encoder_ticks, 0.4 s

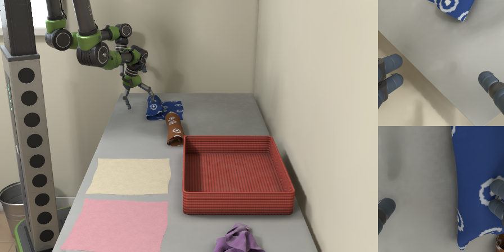R joints -38 5 79 19 -94 62, 407 29 849, 29 -13 -95, 86 -40 32, 102, tips 0 -59 145, 12 60 146, -12 60 146. L joints 12 -4 100 11 -110 -14, 469 236 925, 47 -24 -85, -88 -7 -47, 82, tips 0 50 146, 12 -49 147, -12 -49 147. Torso joints 786. Base. Camera -360 -2001 1587, 42 83 -37, 89 -45 0
1617,2106,2943,2263,984,2754,102,0,-59,145,12,60,146,-12,60,146,2184,1997,3189,2174,795,1891,82,0,50,146,12,-49,147,-12,-49,147,786,0,0,2048

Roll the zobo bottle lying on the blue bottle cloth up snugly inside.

1661,2133,2911,2261,970,2711,98,0,-59,145,12,56,147,-12,56,147,2184,1997,3191,2174,794,1891,82,0,50,146,12,-49,147,-12,-49,147,785,0,0,2048
